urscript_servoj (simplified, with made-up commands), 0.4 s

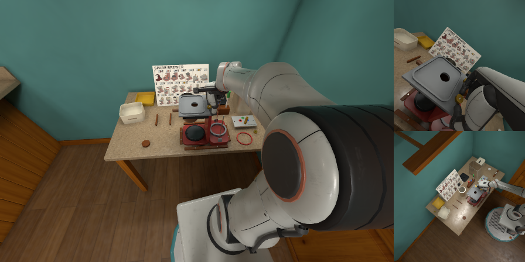R joints 12 -9 123 -1 33 -20, 561 -71 271, -1 -1 -100, 100 -10 -1, 19, tips 24 38 154, 24 95 156, 9 62 105, -14 57 94, -30 55 84. Torso joints 474. Base. Camera 15 138 786, 62 -15 -77, -24 -97 0
servoj([0.2077, -0.1491, 2.1519, -0.0258, 0.5840, -0.3536])
rq_move(219)
set_thumb([0.024, 0.038, 0.154])
set_index([0.024, 0.095, 0.156])
set_middle([0.009, 0.062, 0.105])
set_ring([-0.014, 0.057, 0.094])
set_little([-0.030, 0.055, 0.084])
set_torso([0.474])
set_base([0.000, 0.000, 0.0000])

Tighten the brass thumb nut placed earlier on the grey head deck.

servoj([0.2882, -0.1064, 2.1098, 0.2869, 0.6896, -0.9401])
set_little([-0.030, 0.055, 0.085])
set_base([0.000, 0.000, -0.0001])
